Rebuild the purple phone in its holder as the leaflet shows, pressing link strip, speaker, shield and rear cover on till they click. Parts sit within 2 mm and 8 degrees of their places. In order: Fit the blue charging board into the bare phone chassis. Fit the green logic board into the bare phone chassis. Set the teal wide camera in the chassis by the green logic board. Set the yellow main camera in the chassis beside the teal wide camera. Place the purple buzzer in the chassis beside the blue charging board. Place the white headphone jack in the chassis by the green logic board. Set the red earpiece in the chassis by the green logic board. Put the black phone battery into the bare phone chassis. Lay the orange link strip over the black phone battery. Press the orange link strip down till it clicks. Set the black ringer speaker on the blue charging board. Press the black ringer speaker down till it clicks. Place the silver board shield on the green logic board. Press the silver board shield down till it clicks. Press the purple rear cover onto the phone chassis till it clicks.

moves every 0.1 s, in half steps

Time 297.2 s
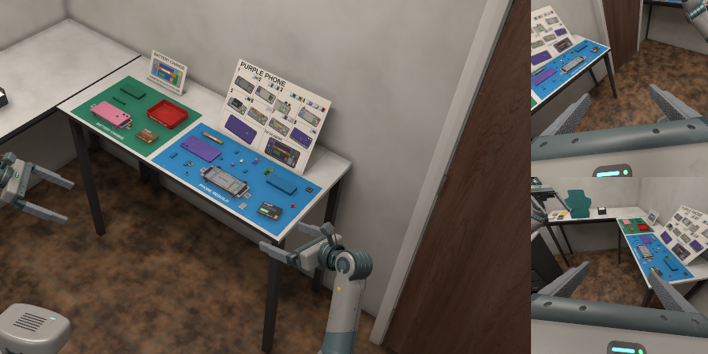C545 R528809501440544566578513562128e550843404 L377816531580560506510497401128e276845520

R498498499 L498498499
R498496499 L498496499
R498488499e499492504 L498490499e502492501
R498480499e499482504 L499480498e501484502
R498468499e501470502 L499470496e502472499
R497460497e501462502 L497460497e501464502
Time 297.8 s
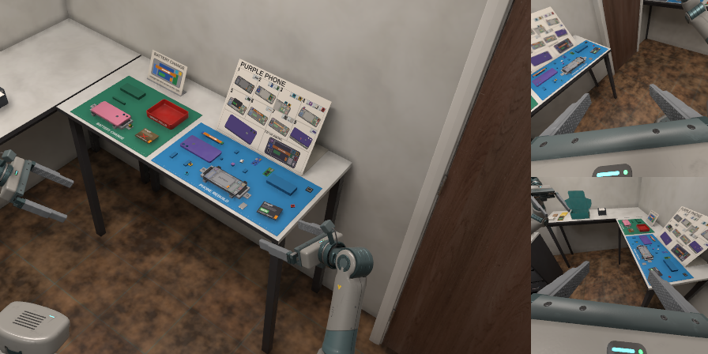C545 R528807501440544566578513562128e550840404 L377814531580560506510497401128e276842520

R499448496e499452502 L497450497e501454502
R498440499e500444506 L498440499e502444501
R498432499e498438509 L499432498e505438503
R498430499e497436509 L498430499e506438505
R498436499e498440507 L498436499e505442503
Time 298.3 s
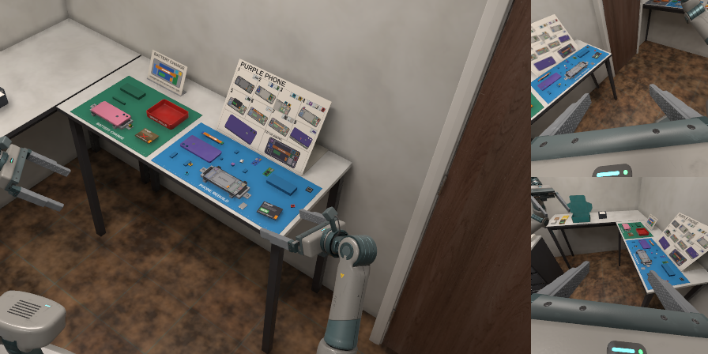C545 R528793501440544566577513562128e550828405 L377800531580560506510497401128e277830520

R498442499e500446506 L498444499e502448501
R498444499e499448504 L499446498e502448501
R499442498e499446504 L499444498e502448501
R499446496e501448502 L499446498e501450502
R499444496e501446502 L497446497e500448500
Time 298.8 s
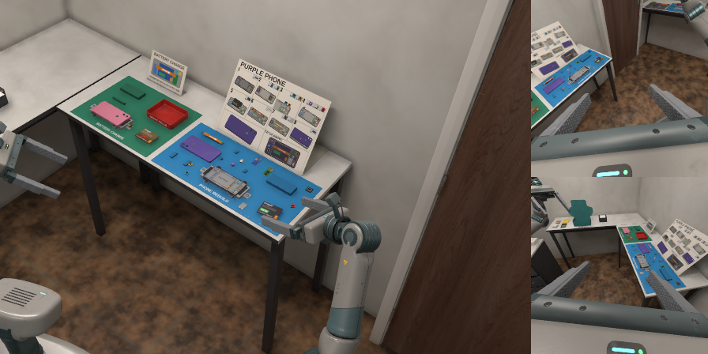C545 R528781501440544566578513562128e550817405 L377789531580560506510497401128e277818520

R497444497e501446502 L497444497e500448500
R498440499e499442504 L497442497e502446501
R498444499e499446504 L498444499e502448501
R498446499e499448504 L498446499e502450501
R498450499e499450502 L498450499e501452502
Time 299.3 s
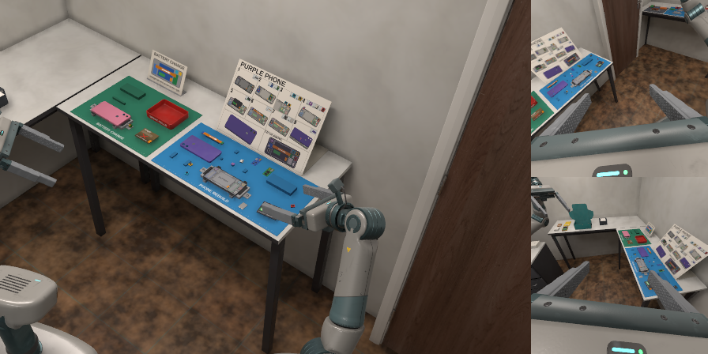C545 R528770501440544566578513562128e550805405 L377777531580560506510497401128e277807520

R497450497e501452502 L498450499e500454500
R497446497e499450504 L498448499e501452502
R497444497e499448504 L498446499e502448501
R498446499e499448504 L499448496e502450501
R498448499e499450504 L499448496e502452501
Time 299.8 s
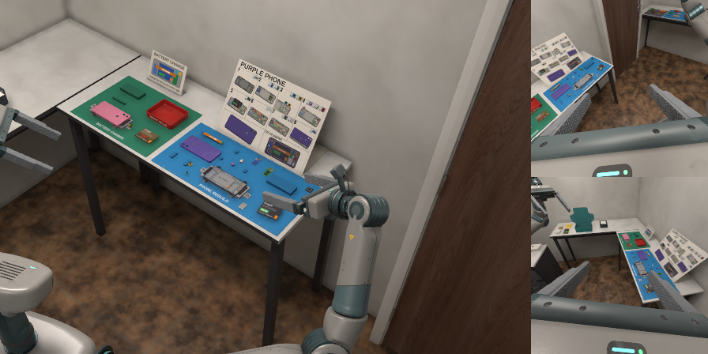C545 R528759501440544566578513562128e550794405 L377766531580560506510497401128e277796520

R498450499e499452502 L499452496e501454502
R498448499e499450504 L498448499e502452501
R497450497e499452504 L498450499e501454502
R497448497e499452504 L498450499e501452502
R497446497e499448504 L497448497e501450502
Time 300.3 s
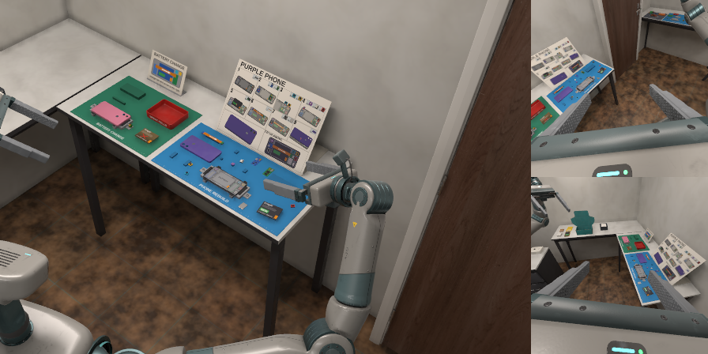C545 R528749501440544566578513562128e550784405 L377756531580560506510497401128e277786520

R498444499e499444504 L498444499e501448502
R498446499e501446502 L498446499e500448500
R498452499e501450498 L498452499e498454499
R497462497e501460498 L497464497e498464499
R497474497e500472500 L497474497e501476502
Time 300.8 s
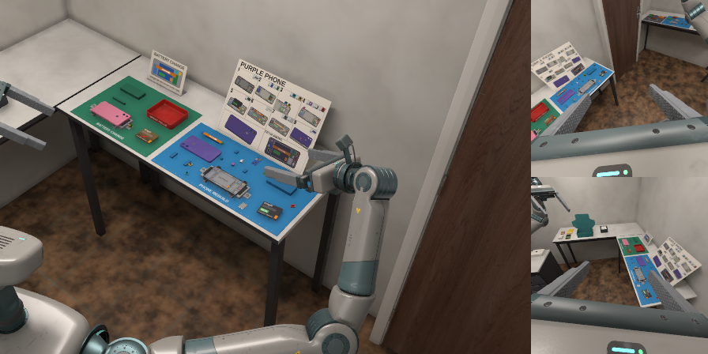C545 R528738501440544566578513562128e550773404 L377745531580560506510497401128e276775520

R498484499 Le502486501
hold
hold
L498496499
R497496497
hold
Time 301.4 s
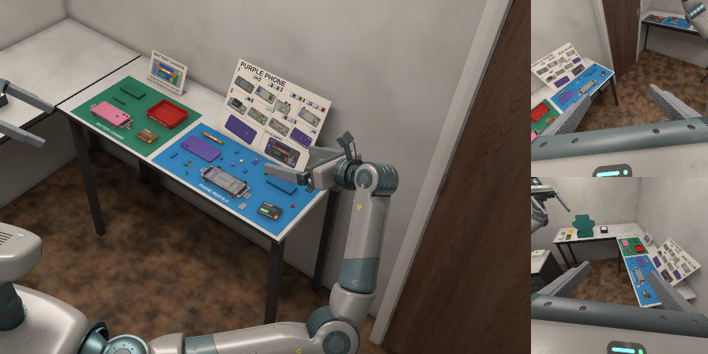C545 R528737501440544566578513562128e550771404 L377744531580560506510497401128e276773520

hold
B501500500
B505499499
B511498498
B518497496
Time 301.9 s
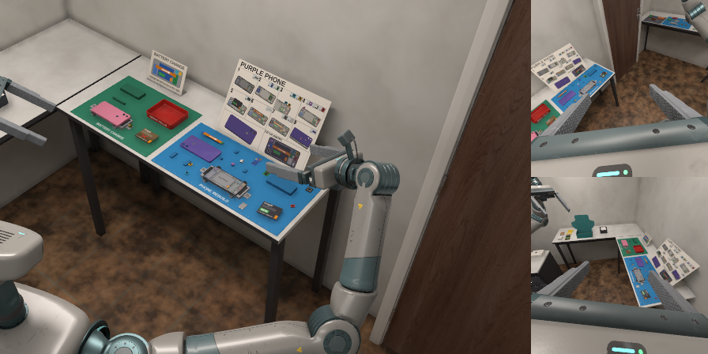C545 R529736502440544567578512562128e551771405 L379743533580560506510497401128e277773522

B525496494
B532494493
B537493492
B542493491
B546492490
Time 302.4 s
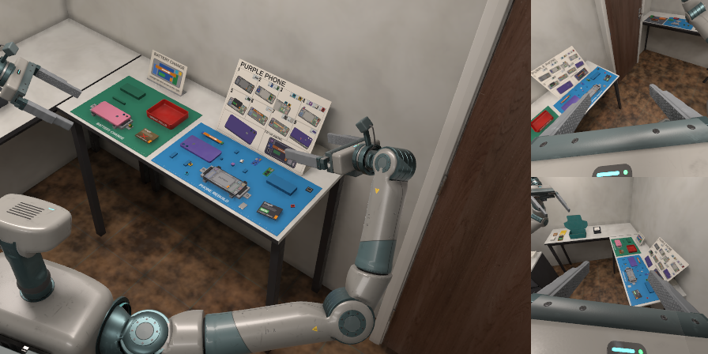C545 R542737516442544568580513559128e560771416 L393744550580560503507497400128e289773540

B550491489
B554490489
B557490488
B559490487
B559490487
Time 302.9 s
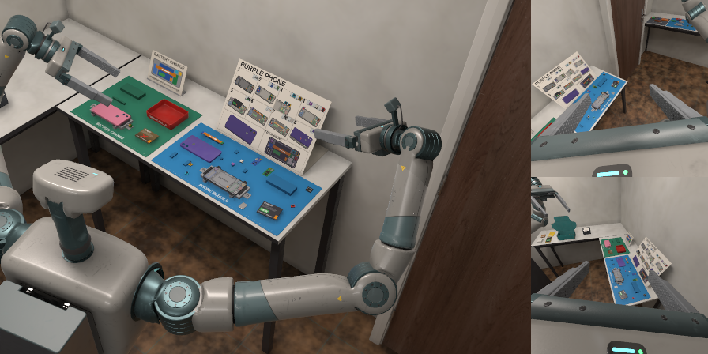C545 R562737535445544571582513556128e575771434 L414744576580560500502496400128e310773570

B559489487
B559489487
B558489487
B556490488
B553491489
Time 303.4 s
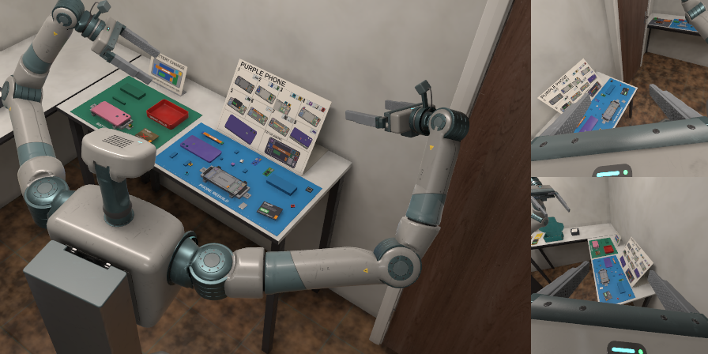C545 R584737553448544573585513552128e592771452 L438744601580560496498497400128e334773600

B549492490
B545492490
B540493491
B535494492
B529495494
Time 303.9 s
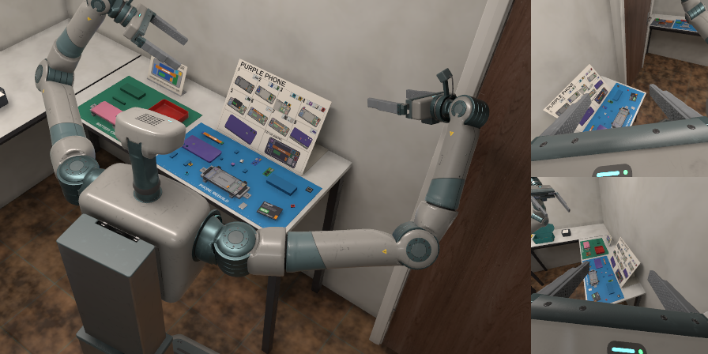C545 R599737566451544575586513549128e605771465 L455744619580560493494496400128e352773622

B523496495
B516497497
B509498498
hold
hold
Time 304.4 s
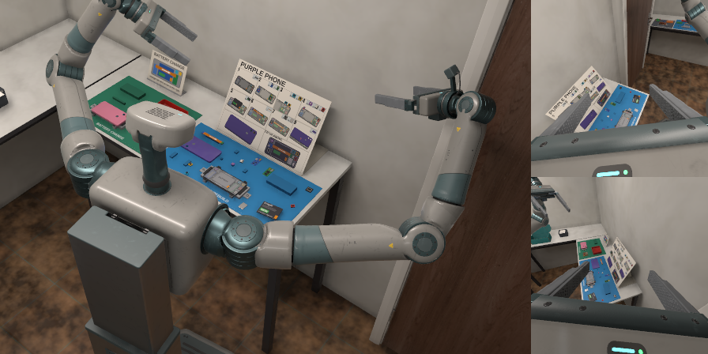C545 R604737569451544575587513548128e609771469 L460744623580560493494497400128e358773629

hold
hold
hold
hold
hold
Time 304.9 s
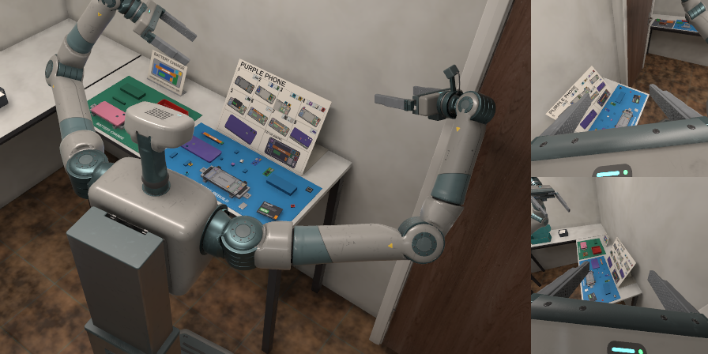C545 R604737569451544575587513548128e609771470 L460744623580560493494496400128e358773629

hold
L496498497 E500501
E505514
E514542
E524574
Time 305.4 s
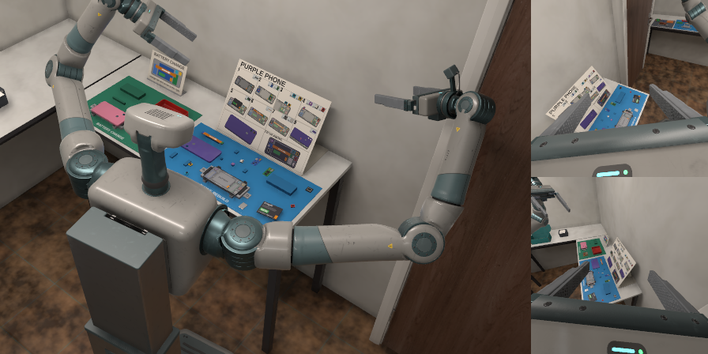C545 R603737569451544575587513548128e609771470 L460744623580560493494497400128e358773629

E532597
L497498497 E533601
E527584
R497498499 E517552
hold
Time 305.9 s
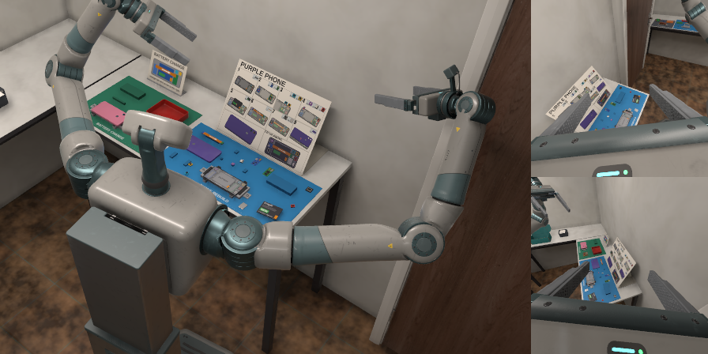C545 R604737569451544575587513548128e609771470 L460744623580560493494497400128e358773629

hold
hold
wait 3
L500504500500498500500
L504512501501494502500
L512532507501490504500
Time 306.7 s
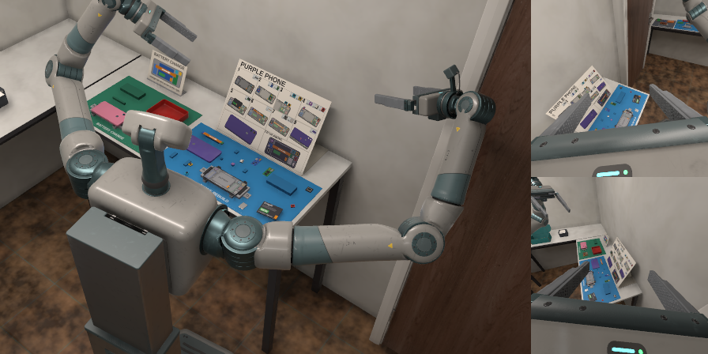C545 R604737569451544575587513548128e609771470 L460744623580560493494497400128e358773629

L522550512500486508460
L530570516500484508460
L532578518500482508460
L532584518500482508460
L532584518500482508462
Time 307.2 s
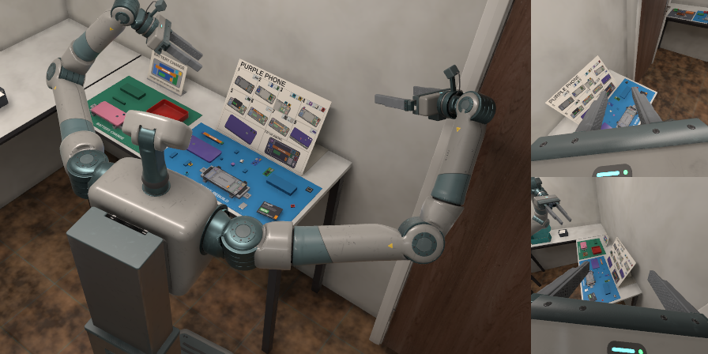C545 R604737569451544575587513548128e609771470 L467759627576565503507497400048e358778629

L532584518500482508500
L535584519500482508500
L535586519498482509500
L535584519498482509500
L532586518498482509500
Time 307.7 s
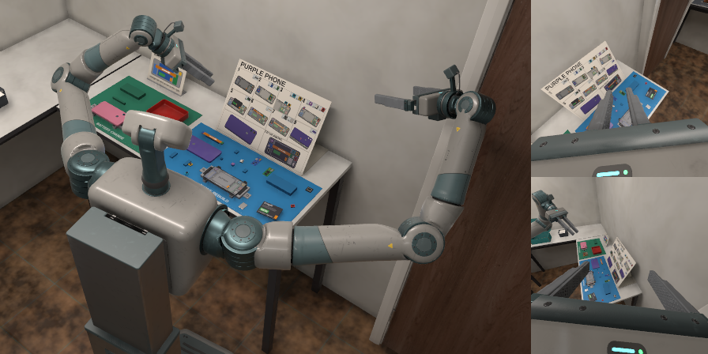C545 R604737569451544575587513548128e609771470 L475777631571569512520497402029e361784631

L532584518498480509500
L532584518498480509500
L535584519498482509500
L533584520498482509500
L533586520498482509500
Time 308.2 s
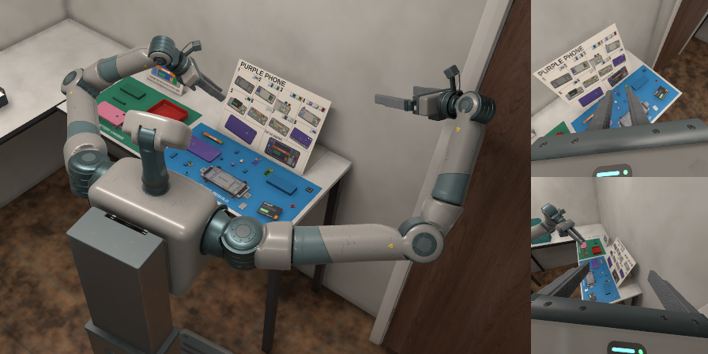C545 R604737569452544575587513548128e609771470 L482796636564574521533498406029e368790633

L532584518498482509500
L532584518498482507500
L532584518498482507500
L533584520498482507500
L533584520498482507500
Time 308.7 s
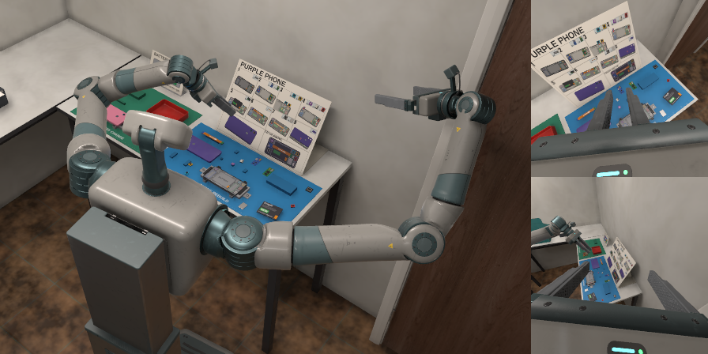C545 R604737569452544575587513548128e609771470 L490814640556578527546498411029e377798634

L533584520496482507500e549532503
L533584520496482507500
L533584520496482507500
L530584518496482507500
L532584518496482507500
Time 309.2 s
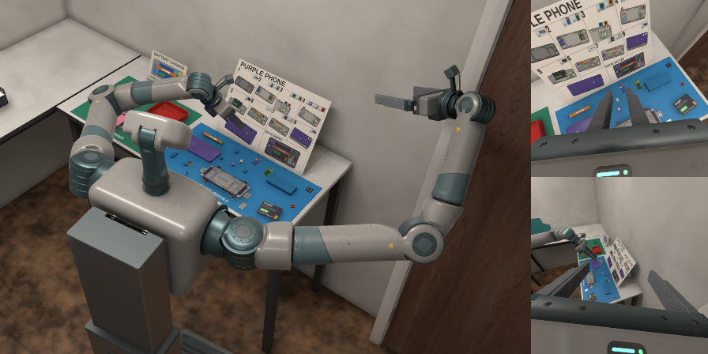C545 R604737569451544575587513548128e609771470 L498833644547582531557498418029e387806634

L532584518496482507500
L533584520498480507500
L533584520496480507500
L533584520495482506500
L533584520495482506500
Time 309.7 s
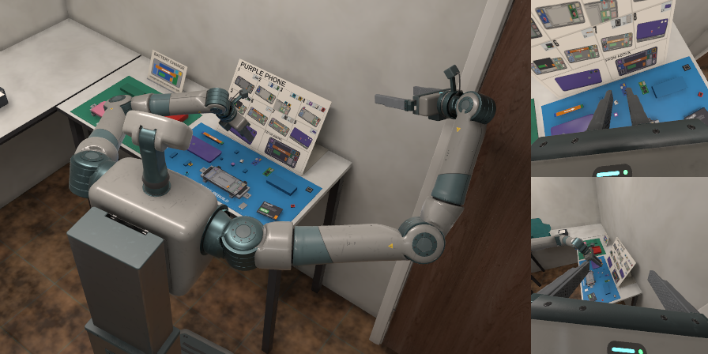C545 R604737569452544575587513548128e609771470 L505851648538586534568499427029e398814633

L532584518495482506500
L530584518495482506500
L530584518495482506500
L528578517495484506500
L525570514497486505500
